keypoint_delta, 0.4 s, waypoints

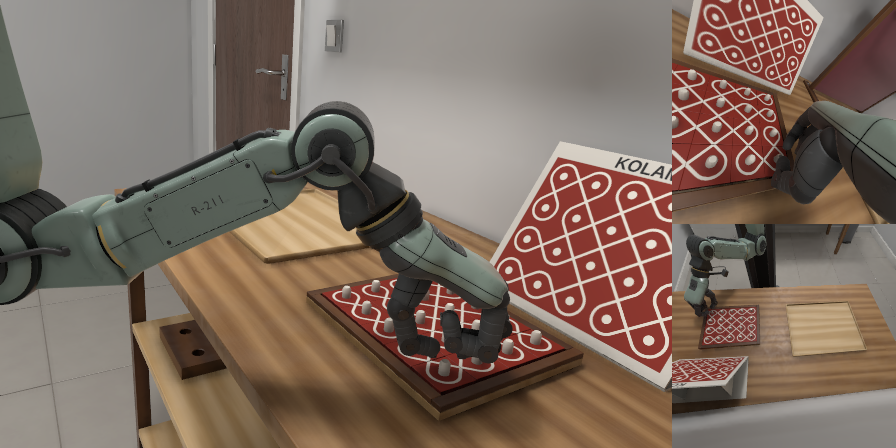R 139 302 481, 5 100 0, 100 -5 -4, 5, tips 22 39 128, 24 74 131, 8 53 87, -13 49 79. Base. Camera 340, 2 31 95, 100 -7 0

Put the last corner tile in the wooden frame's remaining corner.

R495433500499500500490501501t500500500i500500500m499500502r500500500
